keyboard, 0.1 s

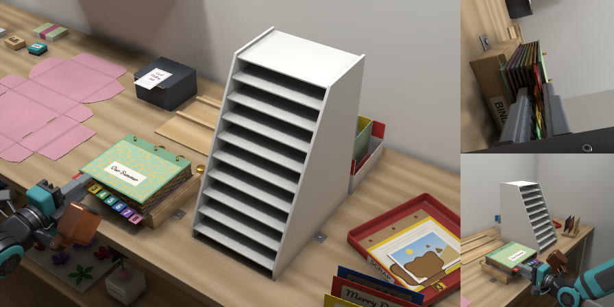R -311 816 937, 60 0 80, 0 -100 0, 15. Base. Camera 884, -1 62 78, 100 2 0

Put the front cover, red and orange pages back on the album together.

> x1
